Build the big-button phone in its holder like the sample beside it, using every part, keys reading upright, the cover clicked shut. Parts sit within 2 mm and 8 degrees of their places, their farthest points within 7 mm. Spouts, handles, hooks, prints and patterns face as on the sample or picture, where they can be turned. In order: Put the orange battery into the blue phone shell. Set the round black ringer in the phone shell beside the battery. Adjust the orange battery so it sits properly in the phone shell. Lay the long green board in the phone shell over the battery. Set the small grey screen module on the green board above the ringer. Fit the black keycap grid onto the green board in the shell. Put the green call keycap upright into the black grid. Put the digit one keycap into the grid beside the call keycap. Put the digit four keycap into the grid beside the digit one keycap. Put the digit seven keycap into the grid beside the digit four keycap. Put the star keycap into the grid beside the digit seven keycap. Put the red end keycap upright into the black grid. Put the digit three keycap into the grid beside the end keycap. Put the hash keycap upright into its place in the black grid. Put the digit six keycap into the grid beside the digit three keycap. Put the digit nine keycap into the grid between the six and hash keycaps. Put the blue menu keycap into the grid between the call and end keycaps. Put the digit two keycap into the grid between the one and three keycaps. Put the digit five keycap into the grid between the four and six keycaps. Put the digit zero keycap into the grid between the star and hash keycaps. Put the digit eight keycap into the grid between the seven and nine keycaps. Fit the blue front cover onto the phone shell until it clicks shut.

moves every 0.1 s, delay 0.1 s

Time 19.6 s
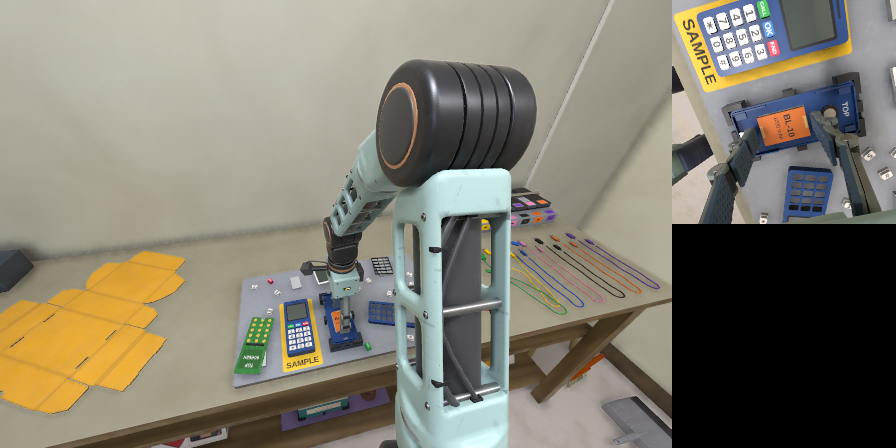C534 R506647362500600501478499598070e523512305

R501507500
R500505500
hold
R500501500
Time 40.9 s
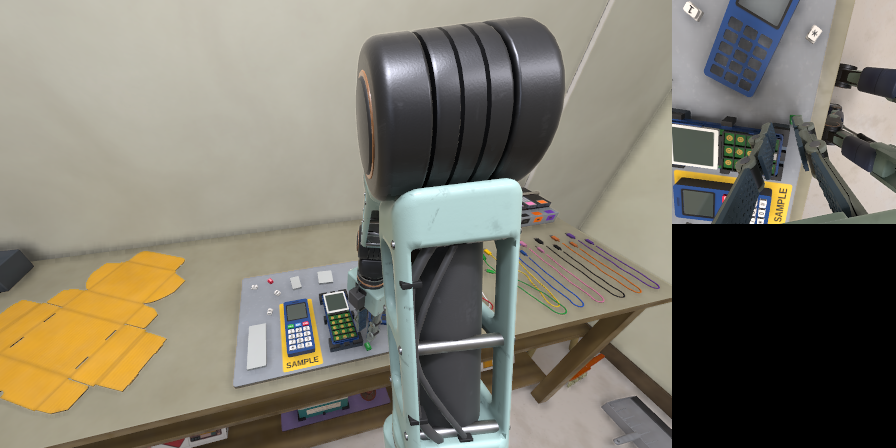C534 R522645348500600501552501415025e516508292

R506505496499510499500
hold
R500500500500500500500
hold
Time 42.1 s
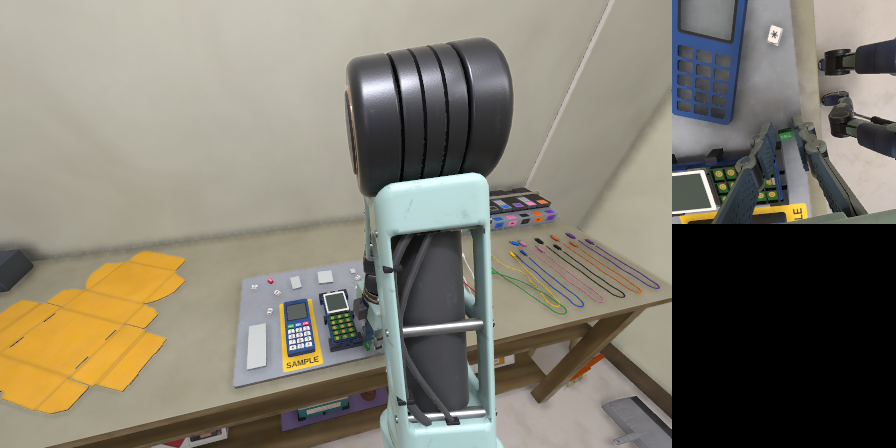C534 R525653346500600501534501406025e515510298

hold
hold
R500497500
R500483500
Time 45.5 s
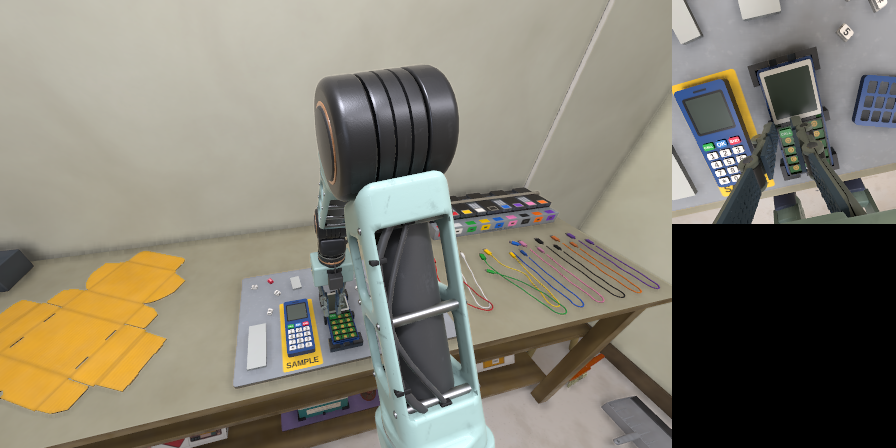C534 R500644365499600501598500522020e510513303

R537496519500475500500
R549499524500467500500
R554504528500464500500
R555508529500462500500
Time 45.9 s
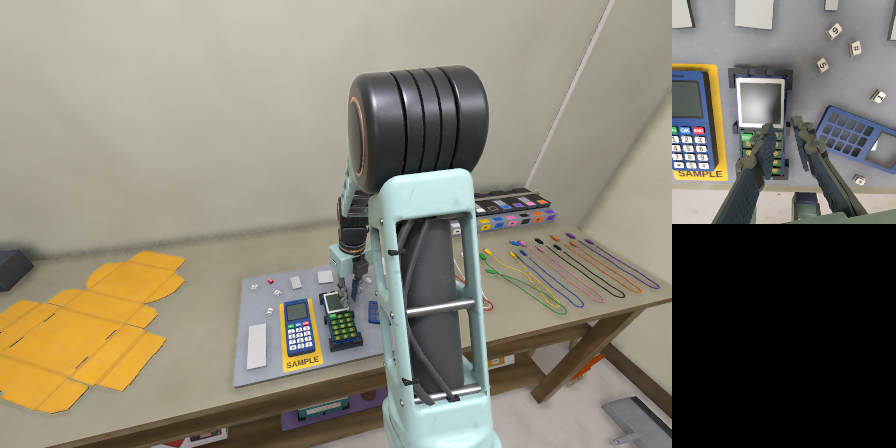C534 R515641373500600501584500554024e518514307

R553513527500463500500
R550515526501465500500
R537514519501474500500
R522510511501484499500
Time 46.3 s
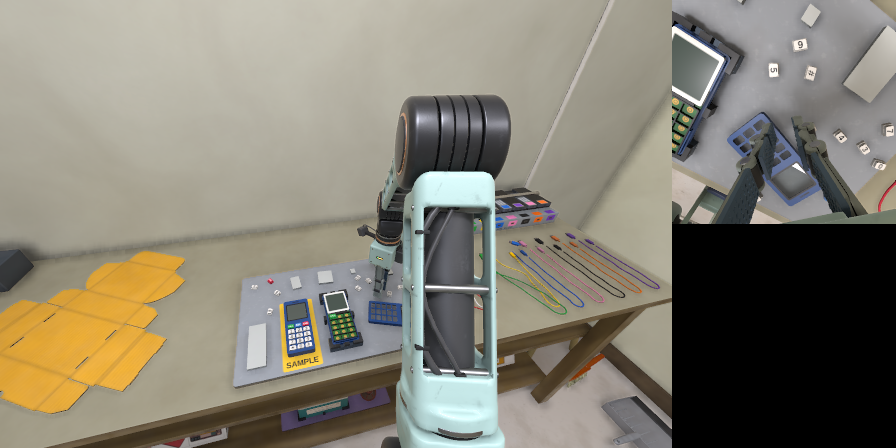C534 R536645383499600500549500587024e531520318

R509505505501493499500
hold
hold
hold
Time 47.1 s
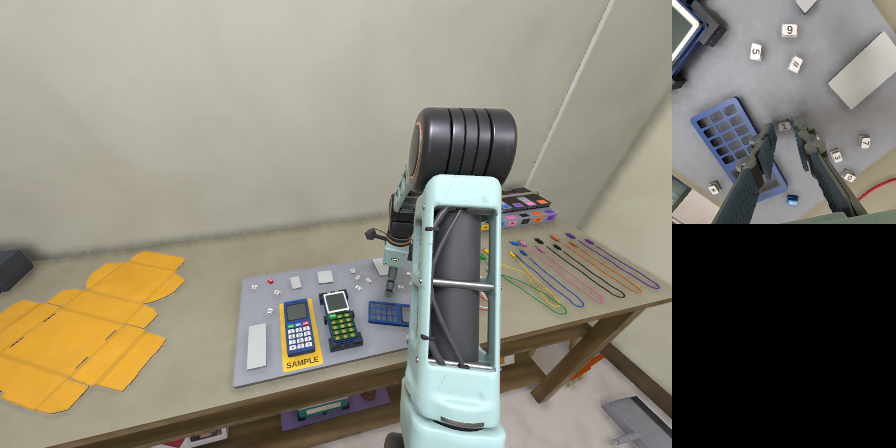C534 R545649387500600501531499595024e534523321

R500507500
hold
R500501500500499500487
hold
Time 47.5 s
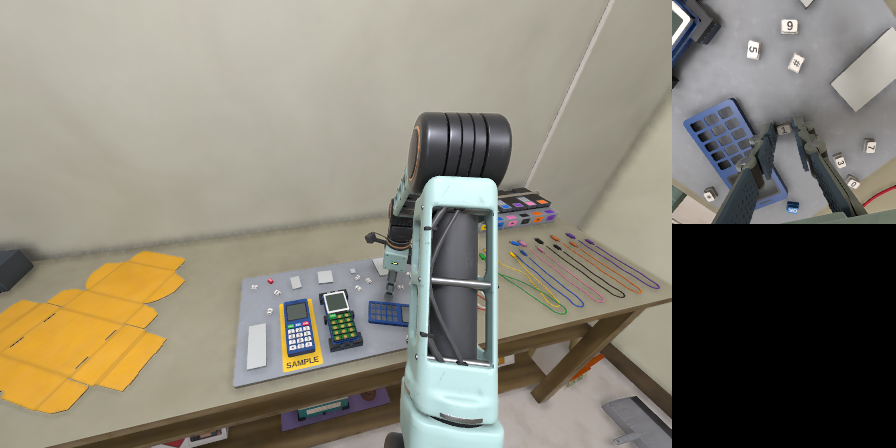C534 R545652387500600501531499595024e535525322

hold
hold
R498498499500502500500
R489486493500508500500
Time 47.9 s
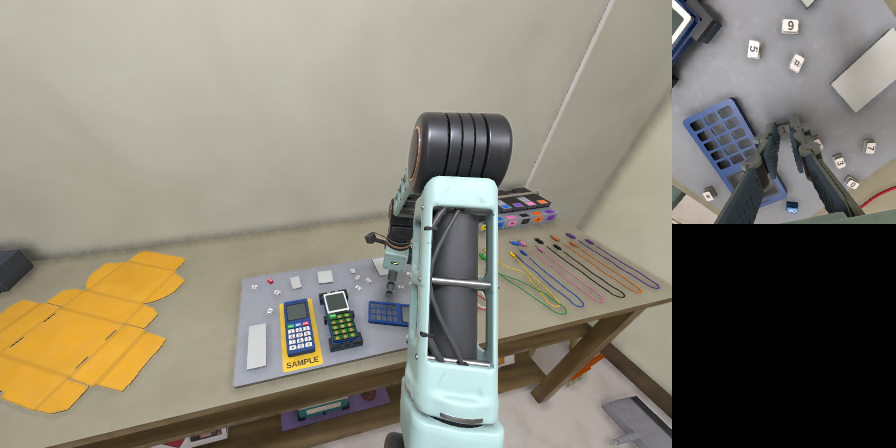C534 R545652387500600501530499595015e535525322

R478474485500515500500
R464473476500525499500
R453480469500533500500
R447487465499536500500
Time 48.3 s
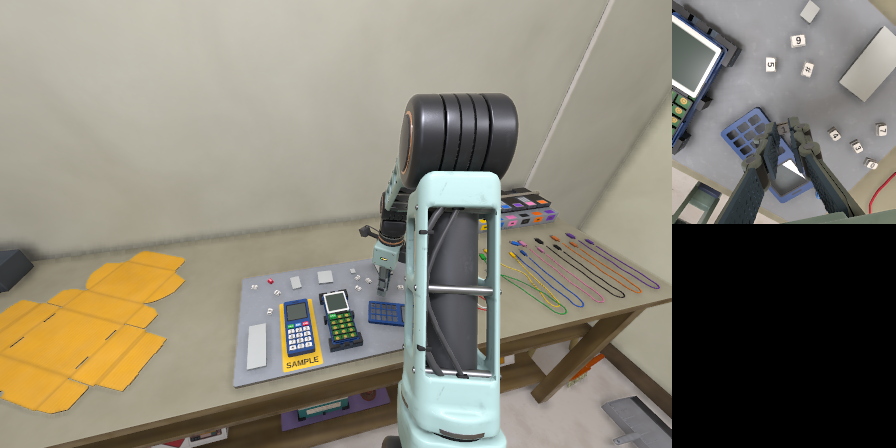C534 R538645383500600502545499589015e528518314

R447492464499537500500
R448498465499538500500
R452504467500535501500
R465508476500525501500
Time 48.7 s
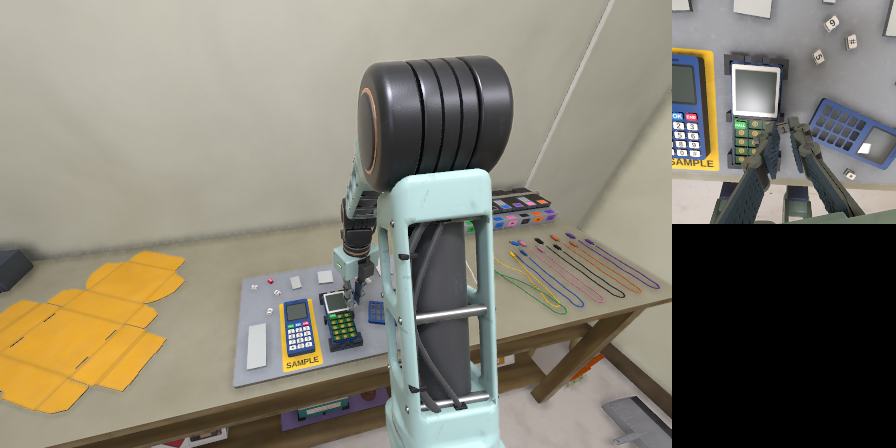C534 R515640368501600502585498553015e517511301

R479509486499516501500
R491507494499508501500
hold
hold
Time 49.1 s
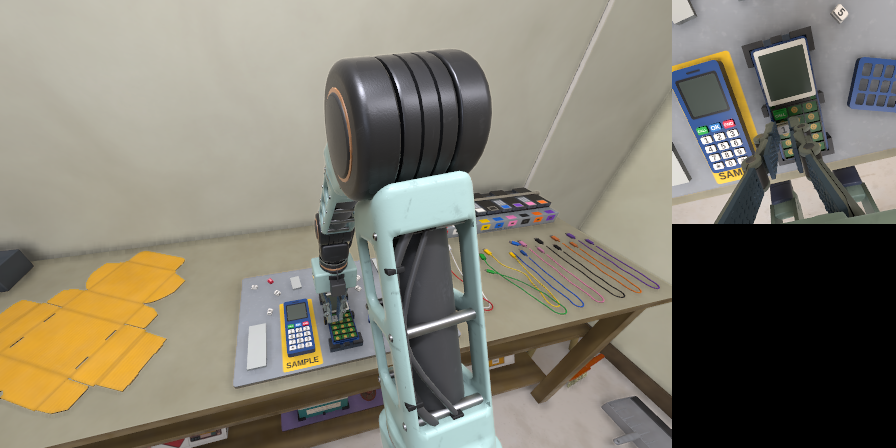C534 R501644359500600501598500521015e512511299

hold
R499503501
R499506500500501500500
R500508500
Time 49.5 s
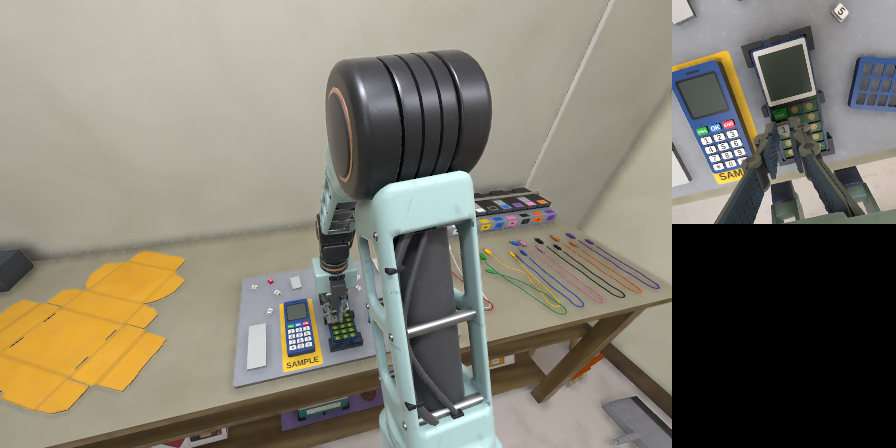C534 R501644359500600501598500521015e512511299

R500507500
R500504500
R500502500500500500510
R500502500500500500505
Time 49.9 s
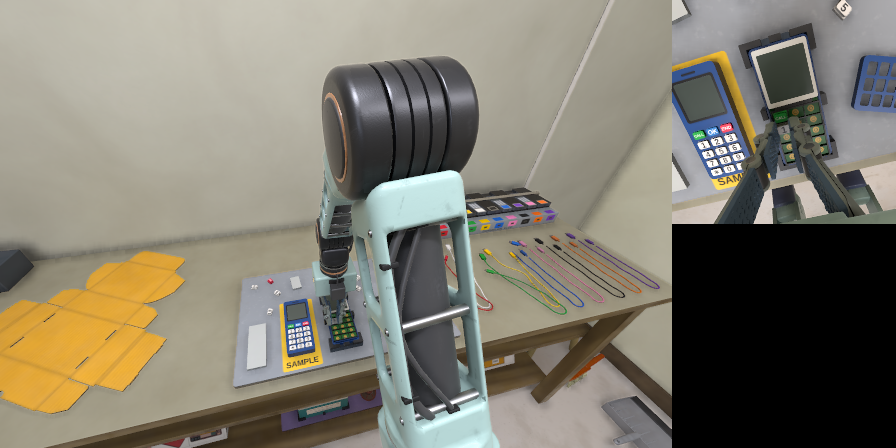C534 R501646359500600501598500520015e511512301

hold
hold
R500499500
R500493500
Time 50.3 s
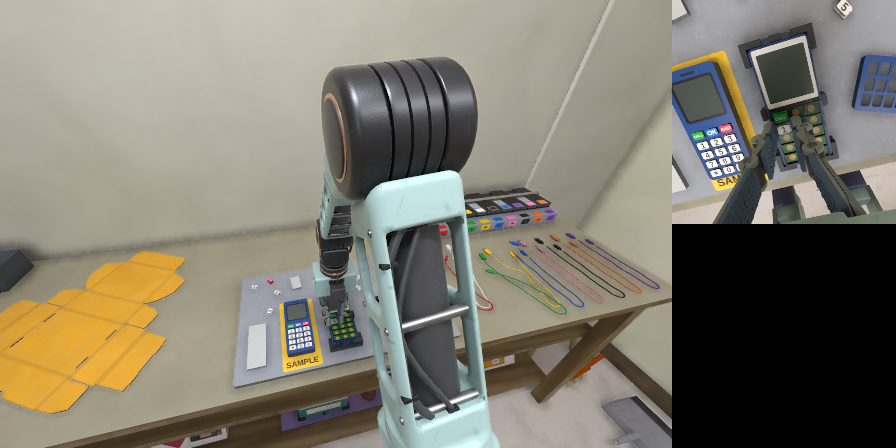C534 R501647359500600501598500520020e511512301

R502487501
R510487506500501500500
R521490515500503500504
R535494524499505500500
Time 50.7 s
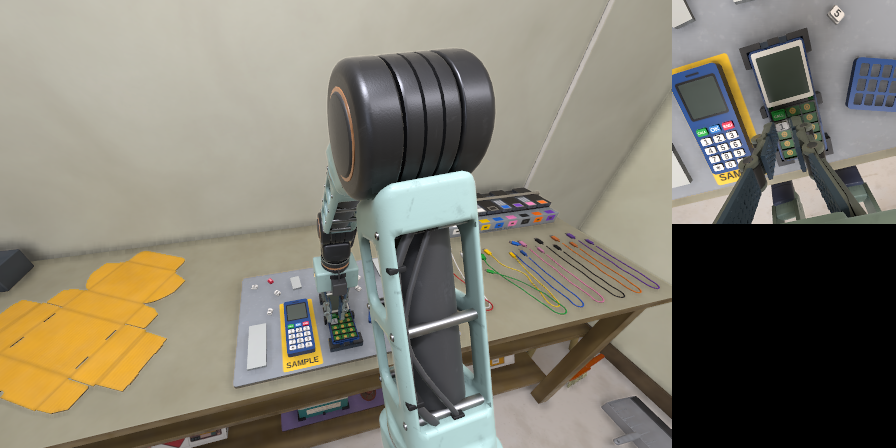C534 R503643360500600502598500520020e513511299

R546497531499506500500
R551500534500507500500
R552503534501508500500
R554507534501508499500
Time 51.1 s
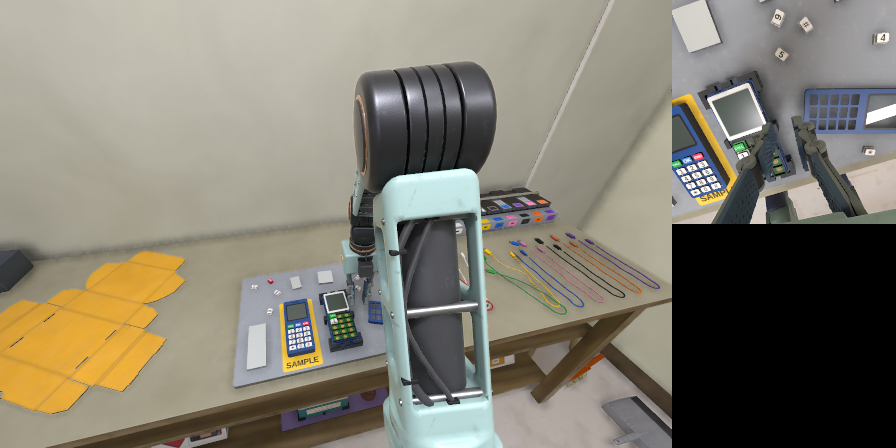C534 R521641372499600501599500511024e518513306

R552511534500507499500e512520532
R550513534500507500500e514523533
R546514531501506500500
R535512522501504499500
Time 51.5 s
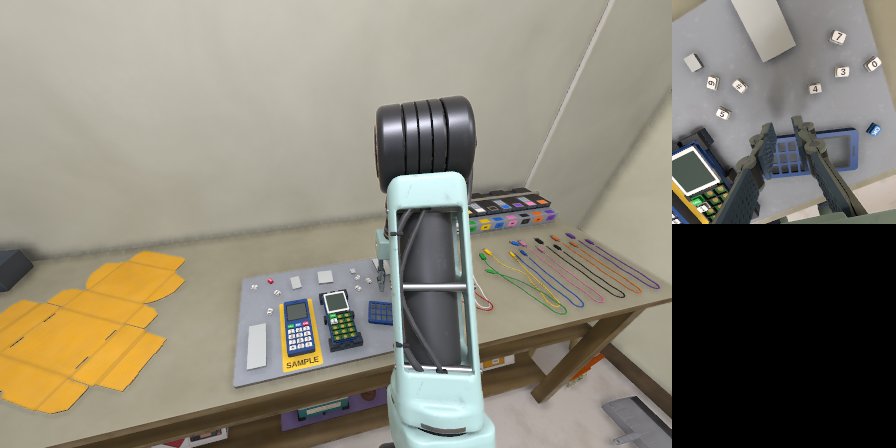C534 R544645387500600500600500500024e525522320

R521509513501503499500
R508504506
hold
R500500500
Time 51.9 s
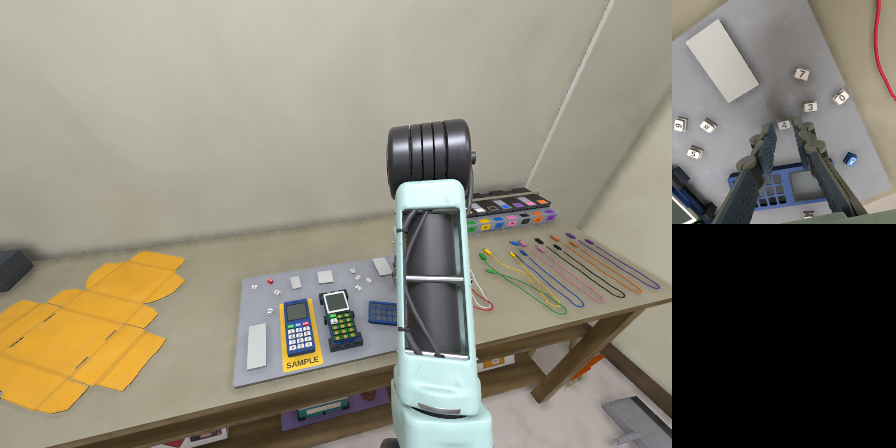C534 R555649393500600500600500495024e529528327

hold
R500501500
R499504500
R499508500
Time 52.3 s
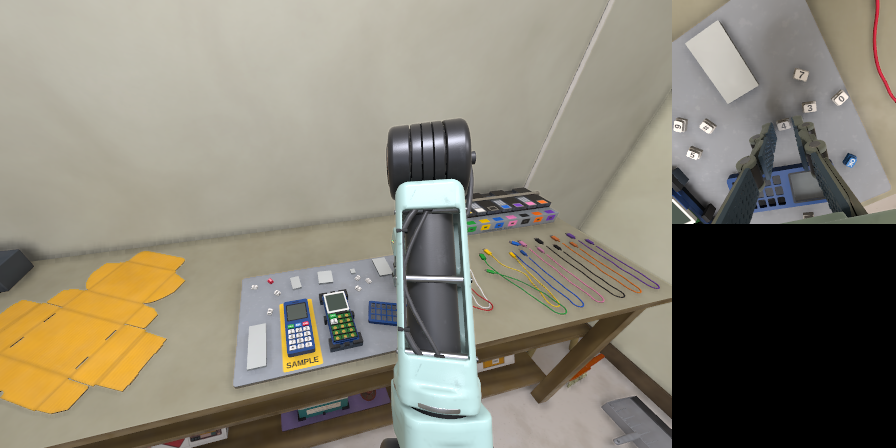C534 R555649393500600501600500495024e529528327

R500508500
R500506500
R500504500
R500502500500500500487
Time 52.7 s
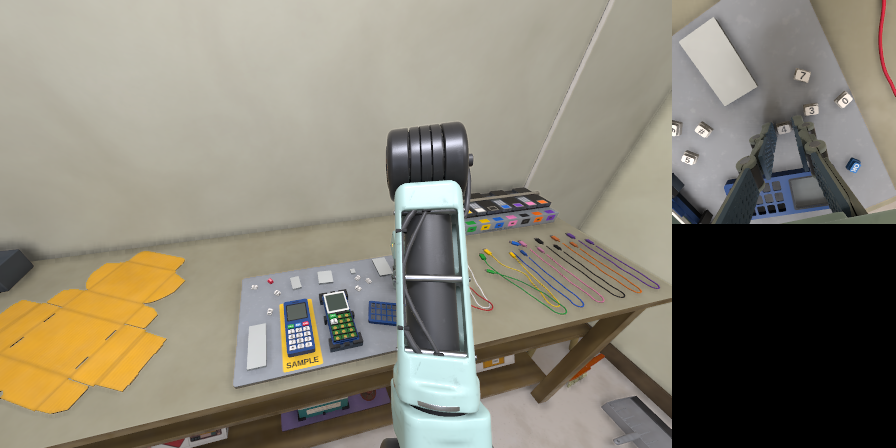C534 R555652393500600501600500495024e529529328

R500500500
hold
hold
R498498499
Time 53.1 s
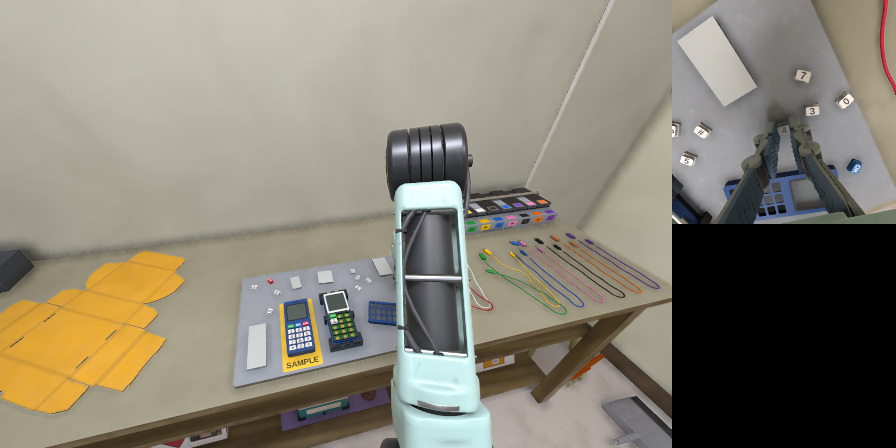C534 R555652393500600501600500495015e529529328

R490488493500499500500
R479477484500497500500
R466474474500495500500
R455479467499494500500
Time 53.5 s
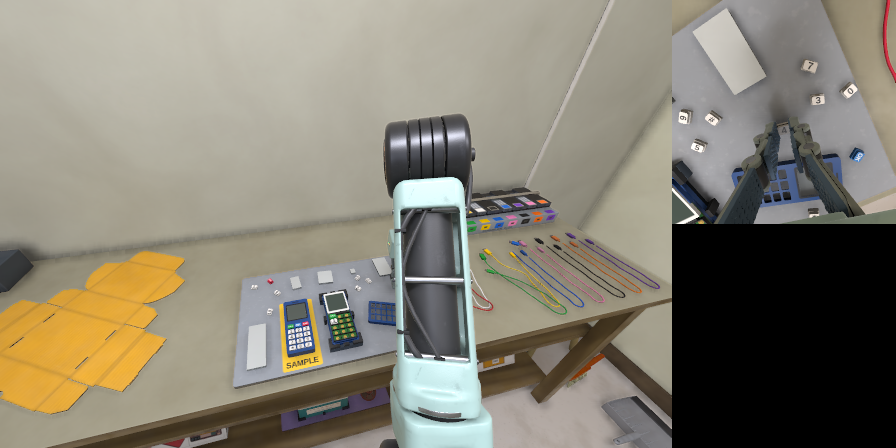C534 R550647390500600502600500497015e527525323

R450485464499493500500
R448490462499493500500
R449494462499493501500
R449498462499493501500
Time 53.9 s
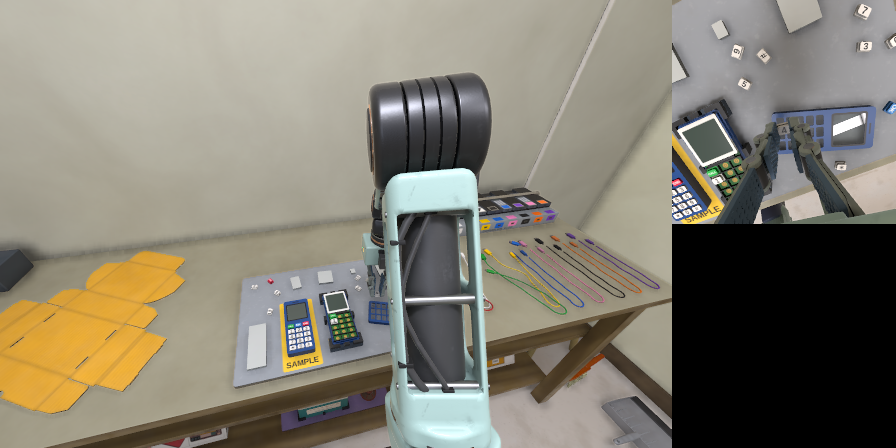C534 R529640375501600502600499507015e519514308

R451503463499493500500
R453507465499493500500
R465509475499495501500
R480509485500497501500
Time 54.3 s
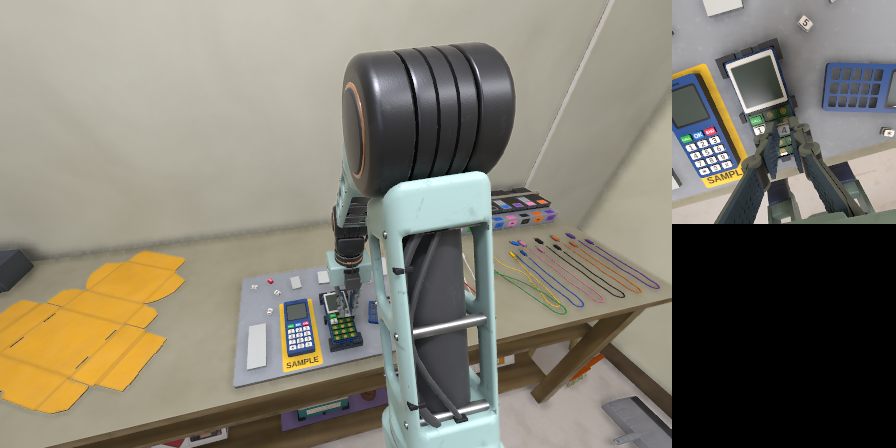C534 R510641361501600502599499516015e514510297

R492506493
R497502498
hold
hold
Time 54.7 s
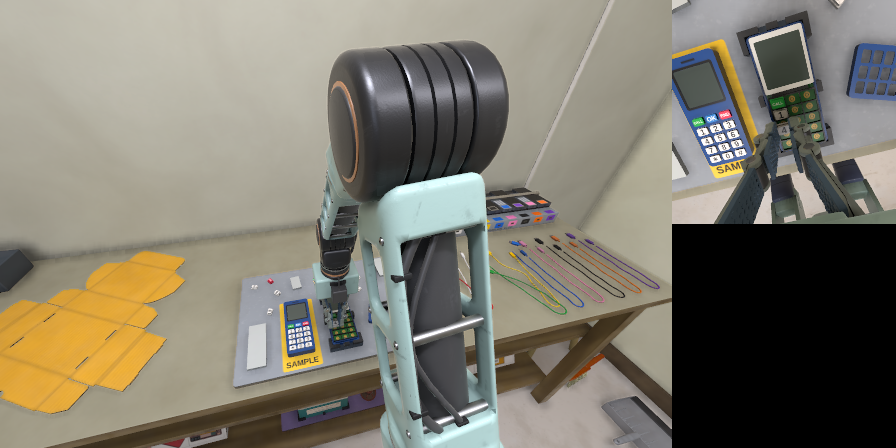C534 R502644355500600502598500520015e513510296

R500503501
R500506501
R500507501500501500500
R501507500
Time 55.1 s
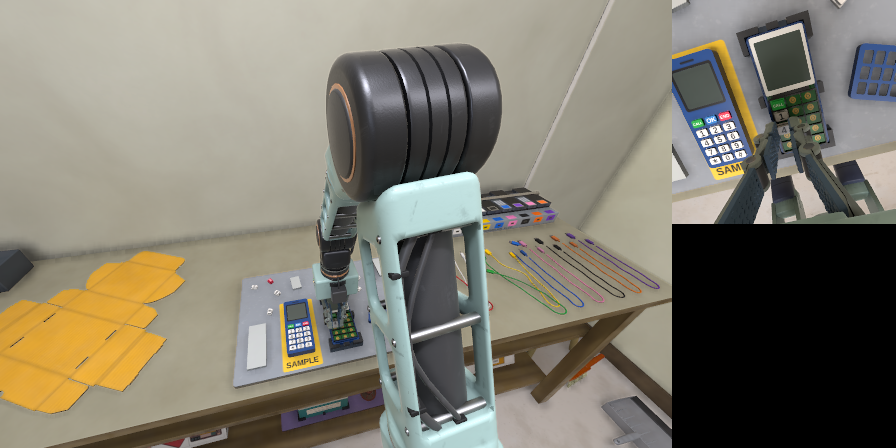C534 R502645356500600501598500520015e512510298

hold
R500502500500500500510
R500502500499500500505
hold
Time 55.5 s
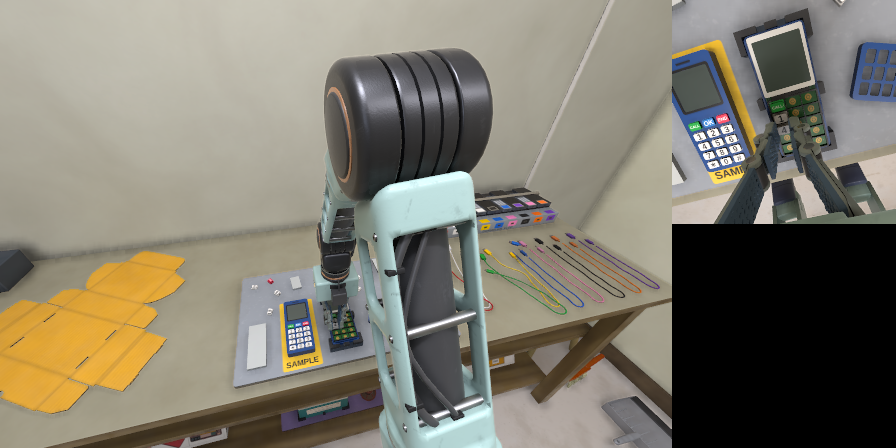C534 R502647356499600502598500519016e512511299

hold
R500499500
R500494500
R502489501
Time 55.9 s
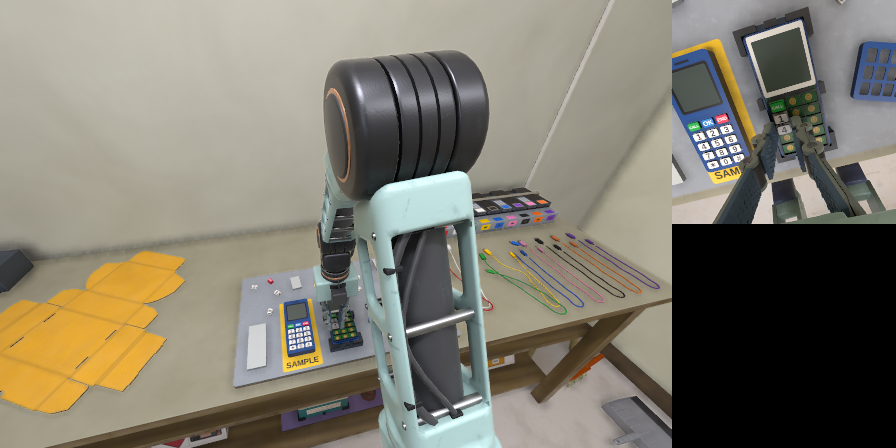C534 R502647356499600501598500519020e512511299

R510488508500503500500
R520490518500507500504
R533493529500512500500
R544496537500515500500
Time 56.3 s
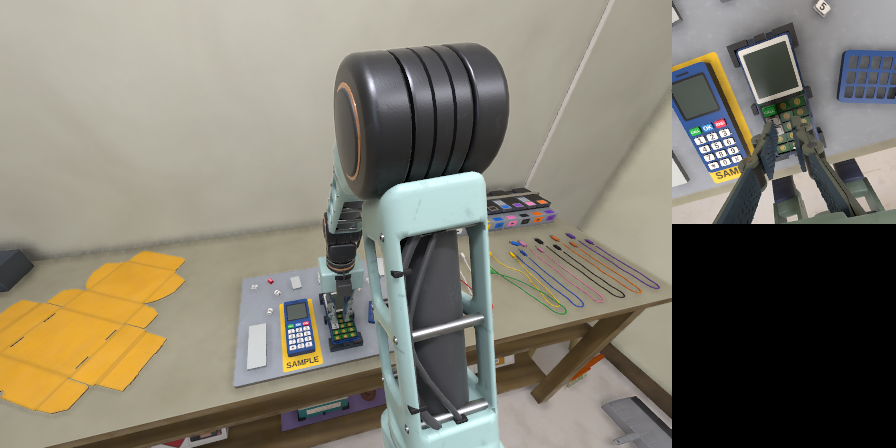C534 R506642359499600501599500514023e514510298

R550498542500517500500
R551499543500518499500
R551502543500518499500
R551506543501518499500
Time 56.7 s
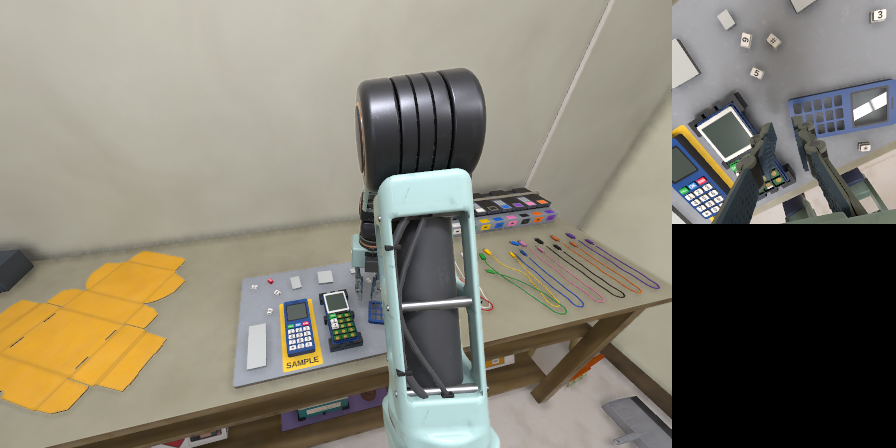C534 R527641376500600500599500489024e518515309

R551510543501518500500
R550511542501517500500
R550513542501517499500
R545513538501515499500
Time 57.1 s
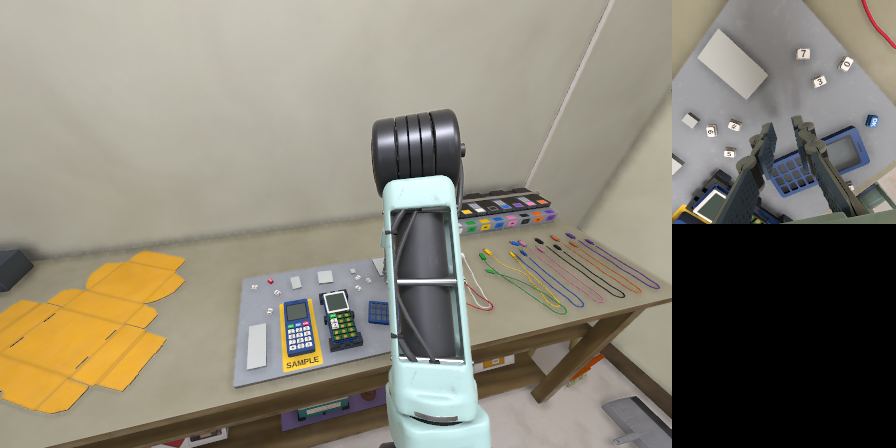C534 R550644394500600500593500463024e525527326

R533511528501512499500
R520507517502507500500
R508503508502503500500
R502501503
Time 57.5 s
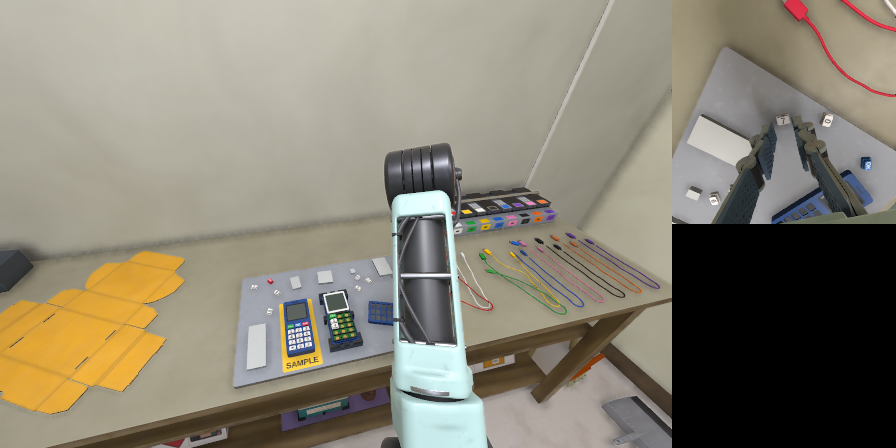C534 R564648406500600500585500448024e532539336

hold
hold
hold
hold
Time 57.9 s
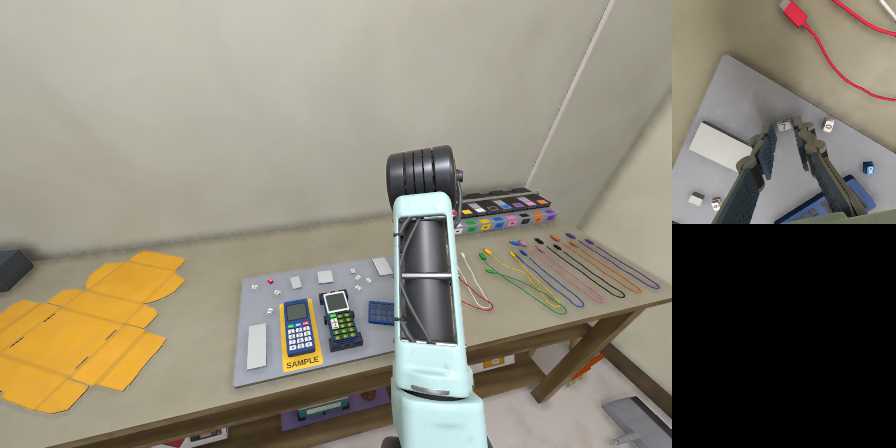C534 R566649407500600501585500447024e532539336

R500504500
R499508500
R499509499
R500507499
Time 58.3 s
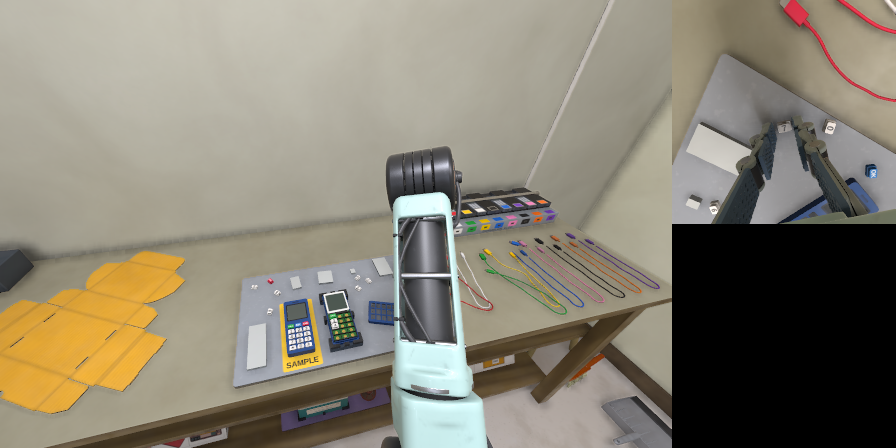C534 R565651407500600501585501447024e532540337

hold
R500501500500500500487
hold
hold
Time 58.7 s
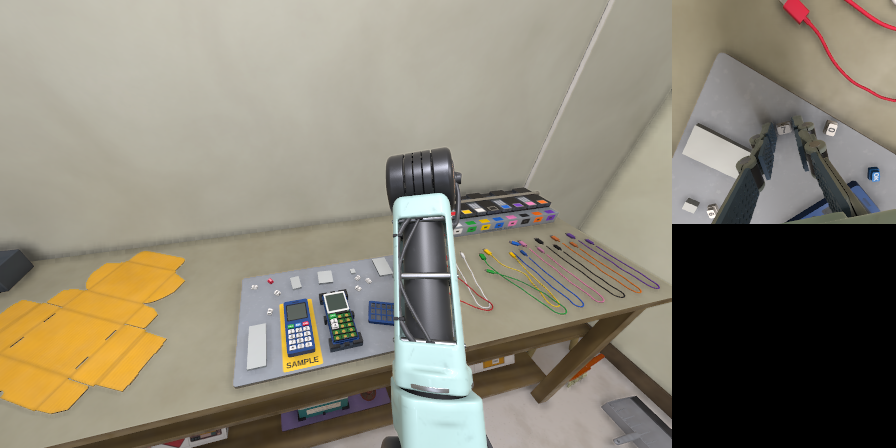C534 R565652407500600501585501447022e533540337

hold
R499498499
R492490493500497500500e491491493
R483482485500494500500e486480485
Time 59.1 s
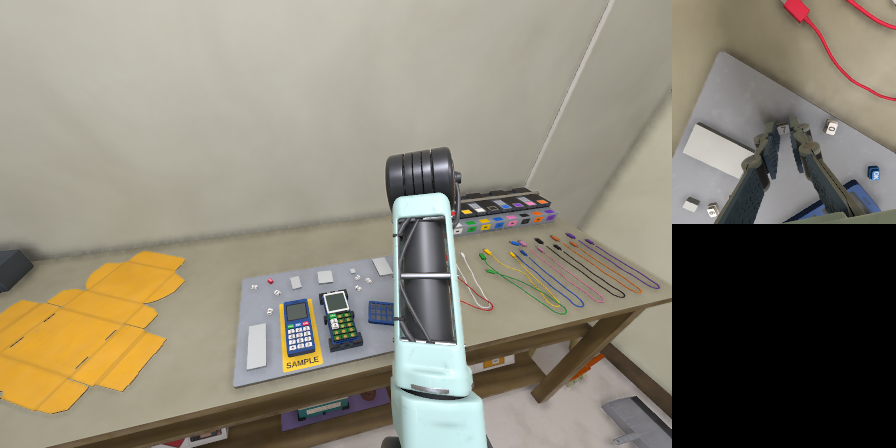C534 R565651407500600501585501447015e532540337

R471479474500490500500
R464481466499487500500
R459485462499485500500
R457488461499485500500
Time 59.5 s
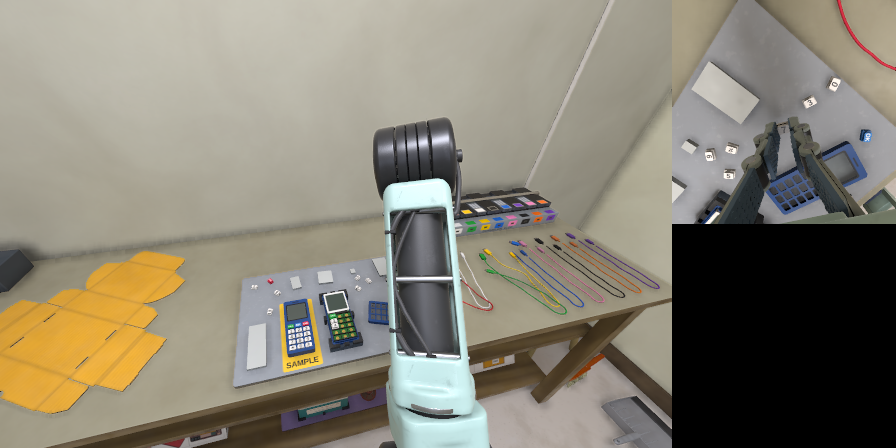C534 R551643395500600502593501462015e525528327

R457492461499486500500
R457494461499485500500
R457496461499485500500
R458497462499485501500
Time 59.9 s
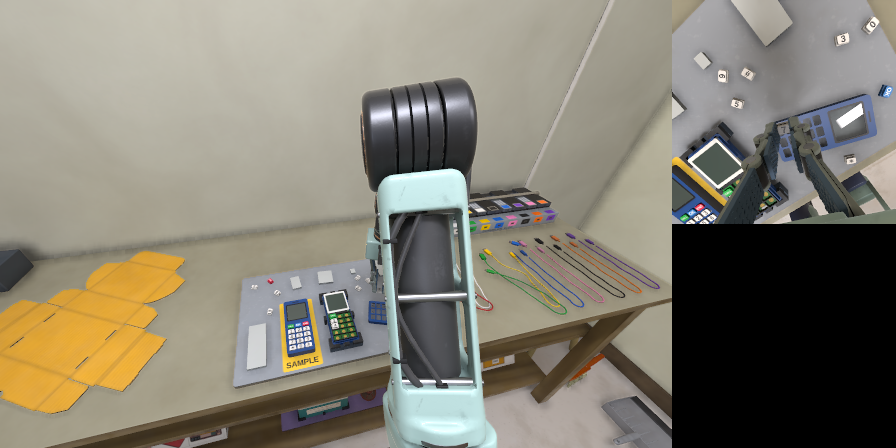C534 R532640378501600502599500484015e519516312

R458500462499485501500
R458503461499485500500
R459506462499486500500
R462508465499487501500
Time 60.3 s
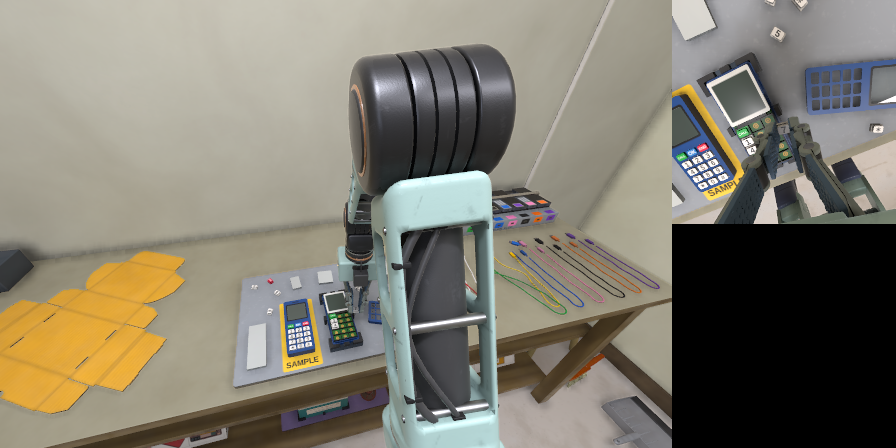C534 R513641362500600502600499507015e516510299

R472507474499490501500
R483506484499494500500
R493504494
hold
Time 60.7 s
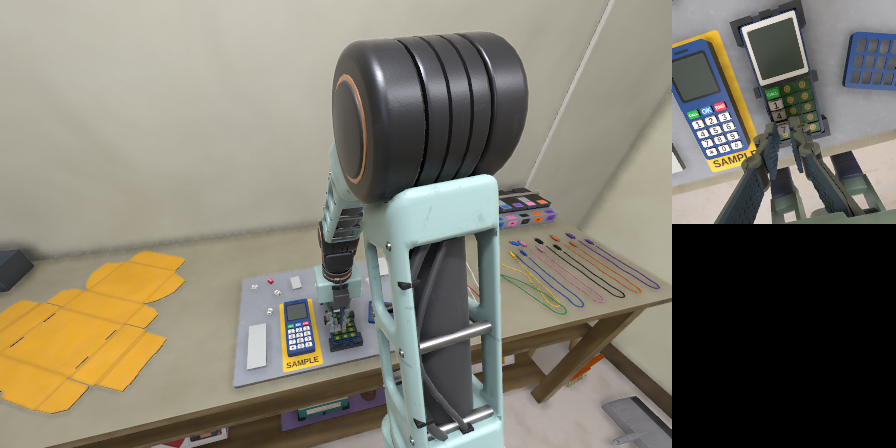C534 R503644352500600501598500519015e513509294

R500500500500500501500
hold
hold
R500503500
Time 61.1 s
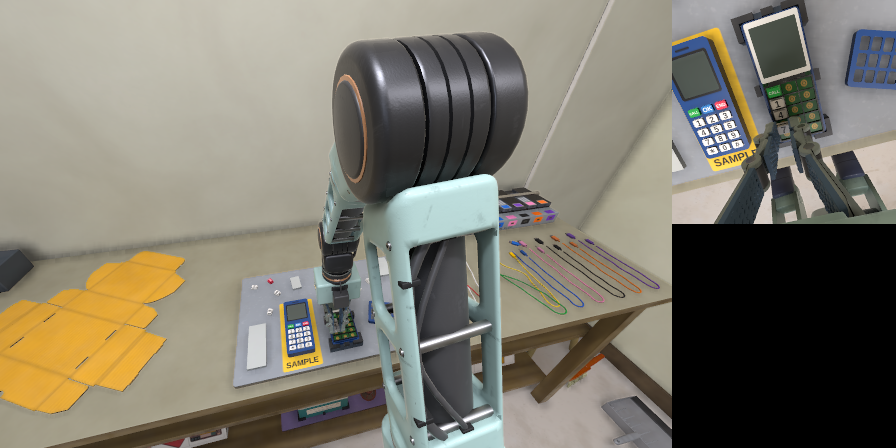C534 R502644352499600501598500519015e513509294

R500506500
R500507500
R500506500
R500504500
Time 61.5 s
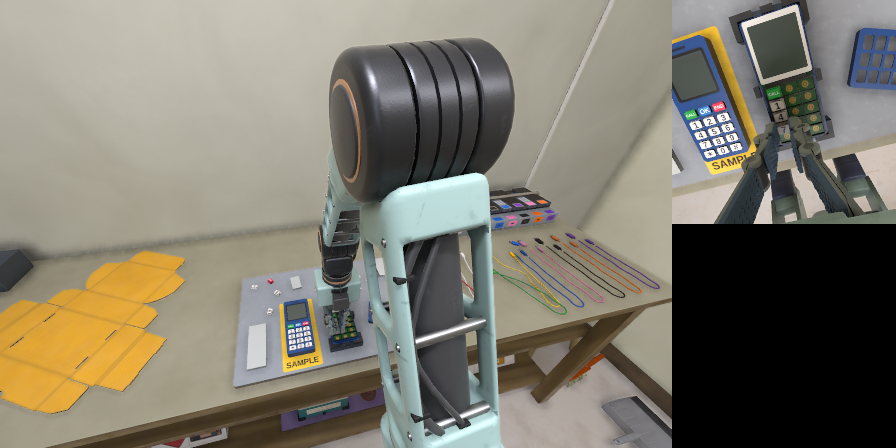C534 R502646352499600501598500519015e513509296

R500502500500500500510
R500502500500500500505
hold
hold
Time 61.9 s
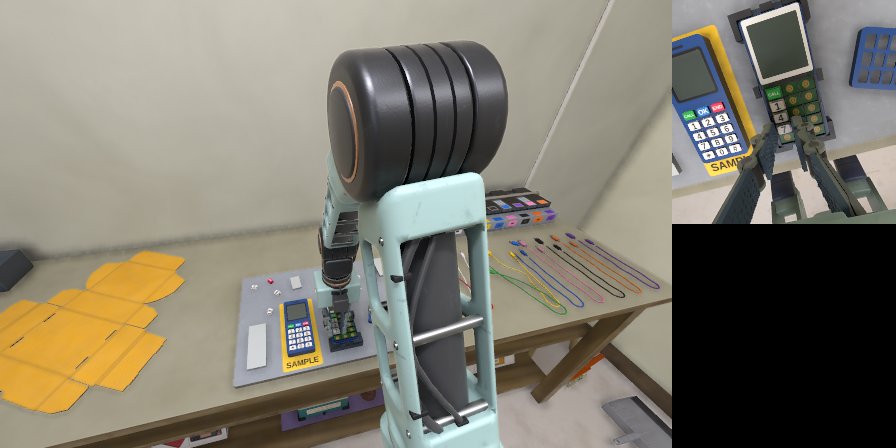C534 R502647352499600501598500519022e513510296

R500499500
R500493501
R502487501
R512487500500502500500
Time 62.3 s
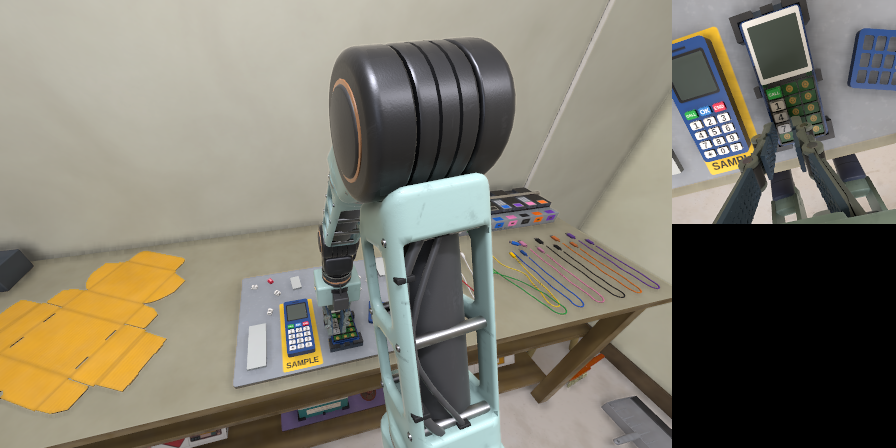C534 R502646352499600501598500519020e513509295

R525491499500506500504
R541495499500510500500
R554498499500513500500
R560504499499515499500
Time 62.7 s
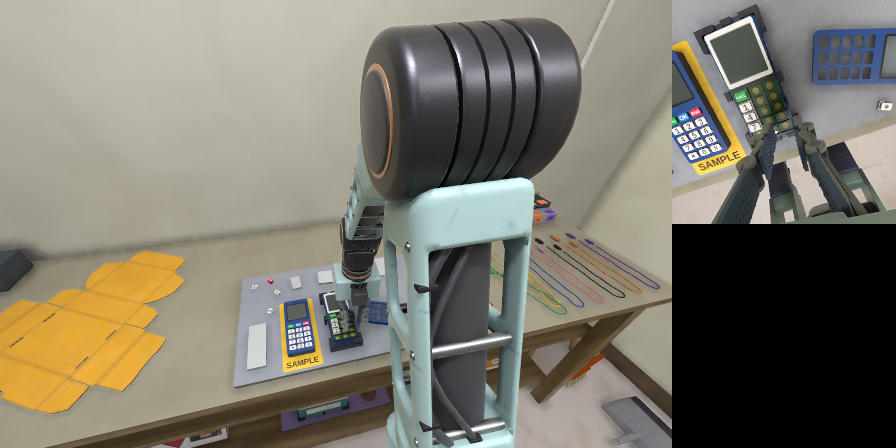C534 R516641351499600502600501509024e518507292

R561509499499515499500
R560513499500515499500
R556514499500514499500
R540513499500510499500
